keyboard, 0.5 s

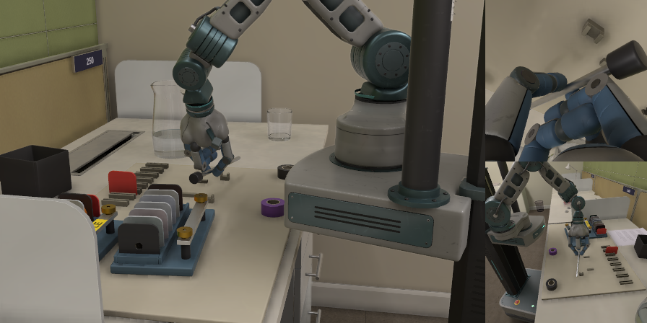R -76 405 1301, 10 93 36, -90 -7 42, 5, tips 0 -12 157, -17 0 123, 0 12 158, 23 0 94. Base. Camera 480, 0 29 96, 100 1 0

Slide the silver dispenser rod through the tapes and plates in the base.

> a10 r29 w1 k5 e24 j8 x5
